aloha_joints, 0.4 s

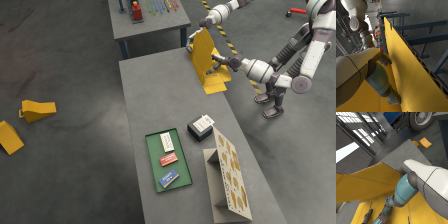R joints 53 43 -41 94 75 -25 57, 797 -117 884, 12 93 -35, 98 -18 -13, 57, tips 22 18 153, 29 98 154, 4 92 154. L joints 50 35 -50 105 24 -24 -51, 758 19 817, 90 -4 -44, 0 100 -8, 118, tips 18 11 151, 30 -125 155, 6 -130 154. Torso joints 469. Base. Camera 1248 1320 2149, -7 -58 -81, -97 22 -8
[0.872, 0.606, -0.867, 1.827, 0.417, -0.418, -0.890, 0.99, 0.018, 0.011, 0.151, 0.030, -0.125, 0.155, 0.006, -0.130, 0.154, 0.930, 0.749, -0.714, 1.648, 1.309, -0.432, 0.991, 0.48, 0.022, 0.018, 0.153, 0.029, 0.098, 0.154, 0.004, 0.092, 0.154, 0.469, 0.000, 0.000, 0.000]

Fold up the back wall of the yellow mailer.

[0.875, 0.603, -0.874, 1.815, 0.414, -0.431, -0.894, 0.87, 0.026, 0.007, 0.153, 0.036, -0.112, 0.158, 0.006, -0.130, 0.154, 1.032, 0.688, -0.729, 1.487, 1.484, -0.579, 0.992, 0.50, 0.021, 0.017, 0.153, 0.030, 0.098, 0.154, 0.006, 0.098, 0.154, 0.469, 0.000, 0.000, 0.000]
